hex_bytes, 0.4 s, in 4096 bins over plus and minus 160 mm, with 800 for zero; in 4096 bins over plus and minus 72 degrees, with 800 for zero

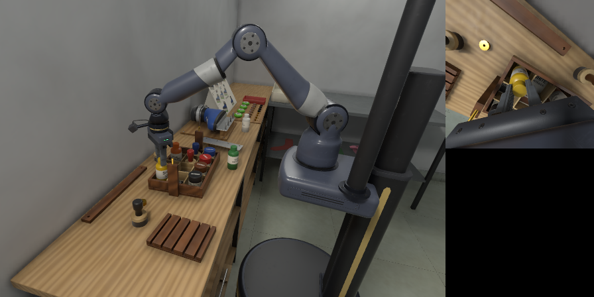R -202 456 787, 0 100 1, -58 -1 81, 27. Base. Camera 564, 2 45 89, 100 -5 0

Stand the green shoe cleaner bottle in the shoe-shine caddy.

7FF8017BE806800800A5C800800800
